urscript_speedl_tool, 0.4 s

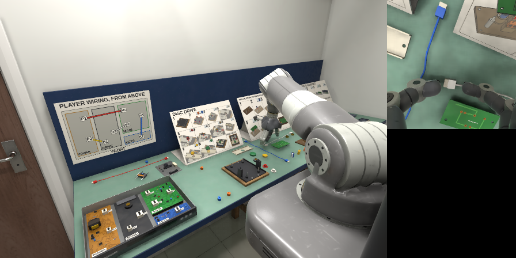R 420 538 1072, -8 99 11, 64 -3 77, 33, tips 0 -29 158, 30 123 159, 0 27 160, -30 125 157. Base. Camera 1380, -2 37 93, 100 5 0

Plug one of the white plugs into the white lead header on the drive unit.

speedl(in_tool([-0.003, 0.000, 0.020, 0.00, 0.00, 0.00]), a=5)
rq_move(199)
set_thumb([0.000, 0.000, 0.000])
set_index([0.000, 0.000, 0.000])
set_middle([0.000, 0.000, 0.000])
set_ring([0.000, 0.000, 0.000])
set_base([0.000, 0.000, 0.000])
